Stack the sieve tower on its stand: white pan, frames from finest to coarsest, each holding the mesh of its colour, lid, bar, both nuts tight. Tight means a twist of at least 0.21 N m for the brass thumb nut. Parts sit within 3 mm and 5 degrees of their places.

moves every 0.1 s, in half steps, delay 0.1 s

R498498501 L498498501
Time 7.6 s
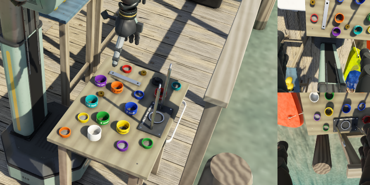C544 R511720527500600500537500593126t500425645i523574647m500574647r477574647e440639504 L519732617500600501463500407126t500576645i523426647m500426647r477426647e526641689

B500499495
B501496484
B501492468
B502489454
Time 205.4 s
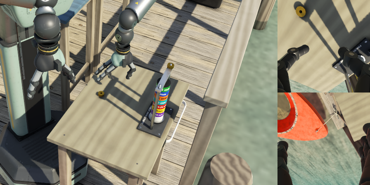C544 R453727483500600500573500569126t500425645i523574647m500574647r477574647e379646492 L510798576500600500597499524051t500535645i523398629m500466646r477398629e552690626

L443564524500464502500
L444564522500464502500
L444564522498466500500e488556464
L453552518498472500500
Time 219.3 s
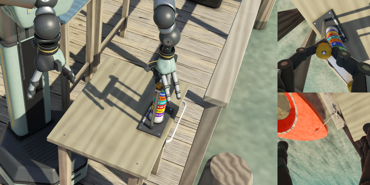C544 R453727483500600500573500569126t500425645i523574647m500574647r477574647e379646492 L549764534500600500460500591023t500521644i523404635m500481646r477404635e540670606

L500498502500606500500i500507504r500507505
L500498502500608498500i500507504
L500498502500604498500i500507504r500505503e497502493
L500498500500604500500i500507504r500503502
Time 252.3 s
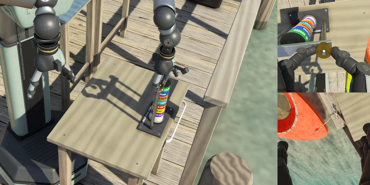C544 R453727483500600500573500569126t500425645i523574647m500574647r477574647e379646492 L550765534500600500445500416021t500520644i523410639m500481646r477410639e539669605

L499498504500570500500
L500498502498536500500i500501500r500501500
L498498501498510500500t500479491i500499499r500499499
hold
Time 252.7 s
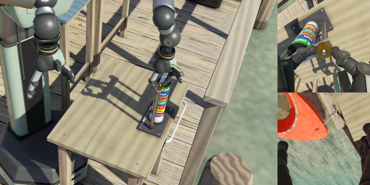C544 R453727483500600500573500569126t500425645i523574647m500574647r477574647e379646492 L550765534500600500418500443022t500521644i523413642m500481646r477413642e538667605

L500498502
L500498502500518500500
L500498502500546500500
L497498503500550500500
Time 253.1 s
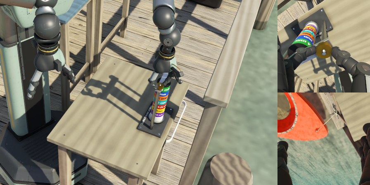C544 R453727483500600500573500569126t500425645i523574647m500574647r477574647e379646492 L550765534500600500417500444022t500521644i523416643m500481646r477416643e538667605

L496498507502528500500
hold
L495498511500502500500
hold
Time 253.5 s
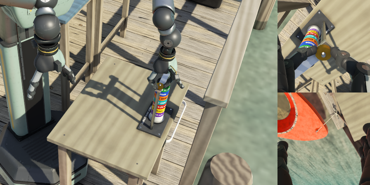C544 R453728482500600500573500569126t500425645i523574647m500574647r477574647e379646492 L550765533500600500406500467020t500520644i523416643m500482646r477416643e537665604

hold
L497498512502504500500t500490496i500498499m500516494r500498499
L497498512502506500500t500499500i500499500m500501500r500499500
Lt500501500m500499500
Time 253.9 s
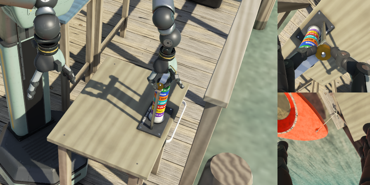C544 R453727482500600500573500569126t500425645i523574647m500574647r477574647e378646492 L550765533500600500405500468021t500520644i523416643m500482646r477416643e537665604

hold
Lt500500499i500501500m500501499r500501500
L501496506t500501500i500499500m500500499r500499500
L499480504t500504500i500497498m500496500r500497498
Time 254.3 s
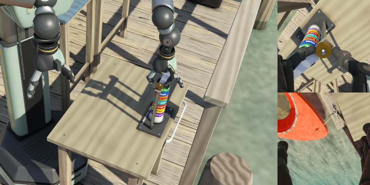C544 R453727483500600500573500569126t500425645i523574647m500574647r477574647e379646492 L550765534500600500405500470026t500523645i523416643m500479646r477416643e537665604

L497460503t500509500i500489493m500490500r500489493
L485456511498494500500t500513500i500488492m500488500r500486490
L469462519498488500500t500513500i500490493m500488500r500487490e497476520
L447470533500480500500i500494495m500491500r500492493e500478527
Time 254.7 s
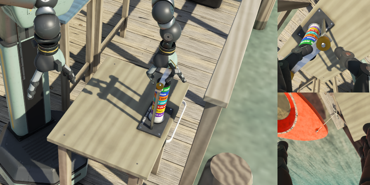C544 R453727483500600500573500569126t500425645i523574647m500574647r477574647e379646492 L549758535500600500405500468042t500530645i523407637m500471646r477407637e537661607

L429474541500472500500i500495496r500493494e506482536
L419478547500468502500i500495495r500496497
L416480550500468502500i500496496r500496496
L416482550502468500500
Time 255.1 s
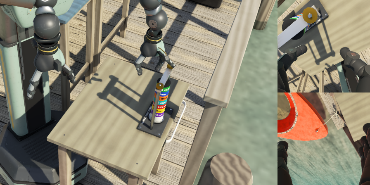C544 R453727483500600500573500569126t500425645i523574647m500574647r477574647e379646492 L534753543500600499413500450058t500539645i523400631m500463646r477400631e538657616

L414482550502466500500i500498498r500498498
L415482548500466502500i500498498
L419482547500468502500e498490518
L438486537501476502500e496488509
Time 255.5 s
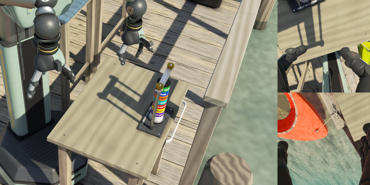C544 R453727483500600500573500569126t500425645i523574647m500574647r477574647e379646492 L518749553501600500426500432059t500539645i523402633m500462646r477398629e539655622

L455490526501482502500i500498498
L476496515
L492498506500496500500
Li500496496
